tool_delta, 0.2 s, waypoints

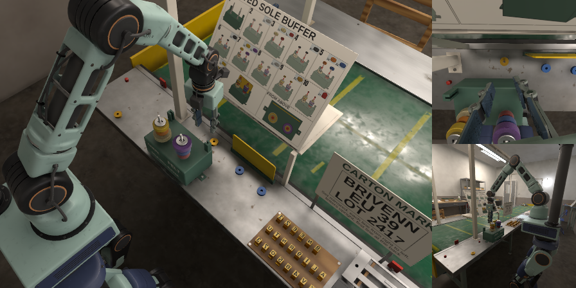R -31 909 705, 1 100 3, 87 0 -49, 43. Base. Camera 1060, 0 82 57, 100 0 0

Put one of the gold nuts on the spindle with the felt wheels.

R518505547499503517500 B500500500
